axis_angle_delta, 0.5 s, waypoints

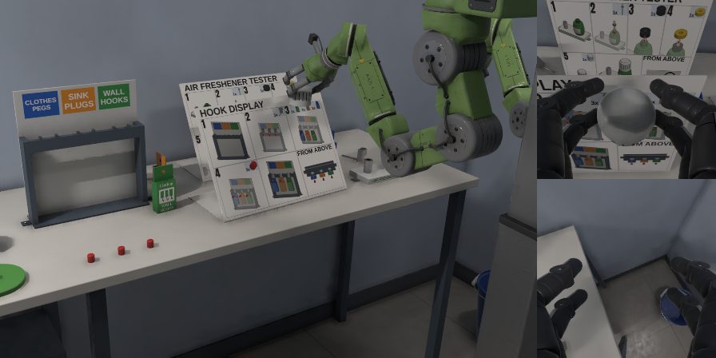R 570 -376 280, 70 -26 -67, -34 -94 1, 88, tips 19 -52 147, 18 52 147, -18 52 147, -18 -52 147. L 560 250 302, 78 7 -62, 8 -100 -1, 45, tips 19 31 147, 18 -30 147, -18 -33 147, -18 34 147. Base. Camera -830 1150 691, 80 -47 -37, -49 -87 3

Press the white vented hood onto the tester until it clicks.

right position: 0.0 0.0 0.0; gripper: 8.8; thumb: 0.0 0.0 0.0; index: 0.0 0.0 0.0; middle: 0.0 -0.1 0.0; ring: 0.0 0.0 0.0
left position: 0.5 -11.8 -2.7; rotation: -0.04 0.00 -1.00 12.2; gripper: 4.5; thumb: 0.0 0.0 0.0; index: 0.0 -0.1 0.0; middle: 0.0 3.4 -1.1; ring: 0.0 -3.5 -1.2
base: 0.0 0.0 0.0
